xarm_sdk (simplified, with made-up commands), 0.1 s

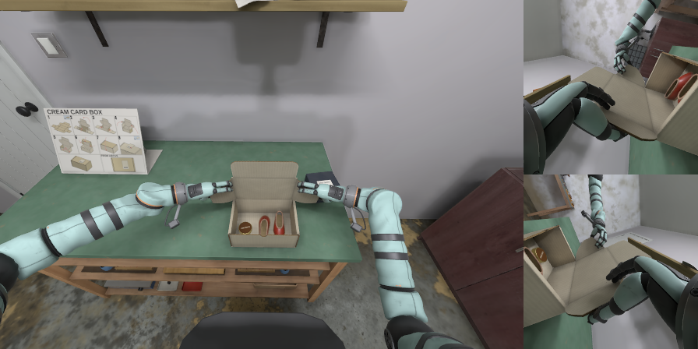R 480 -139 1006, 55 48 -68, 1 81 58, 61, tips 11 -5 104, 18 66 106, 4 72 106. L 482 132 1005, 53 -49 -69, 0 81 -58, 44, tips 12 -12 104, 18 -67 106, 4 -69 106. Base. Head 1 44. Camera 91 2 1487, 70 1 -72, 1 -100 0
right.set_servo_cartesian([480.4, -139.3, 1006.0, 139.5, 26.0, 158.5])
right.set_gripper_position(648)
right.move_thumb(11.2, -4.9, 104.4)
right.move_index(17.8, 66.2, 105.5)
right.move_middle(3.9, 72.2, 105.6)
left.set_servo_cartesian([482.2, 131.8, 1005.0, -139.6, 25.8, -159.9])
left.set_gripper_position(462)
left.move_thumb(11.9, -11.6, 104.3)
left.move_index(17.5, -67.2, 105.6)
left.move_middle(3.7, -69.0, 105.6)
base.move(0.0, 0.0, 0.0)
head.move(0.7, 43.8)

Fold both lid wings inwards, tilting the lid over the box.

right.set_servo_cartesian([472.6, -132.0, 1003.3, 138.1, 30.9, 151.3])
right.set_gripper_position(597)
right.move_thumb(13.1, -4.4, 104.6)
right.move_index(17.8, 61.2, 105.5)
right.move_middle(3.9, 67.1, 105.6)
left.set_servo_cartesian([473.7, 125.2, 1002.2, -137.7, 31.0, -152.4])
left.set_gripper_position(373)
left.move_thumb(12.8, -14.8, 104.4)
left.move_index(17.5, -62.2, 105.6)
left.move_middle(3.7, -63.0, 105.7)
base.move(0.0, 0.2, 0.0)
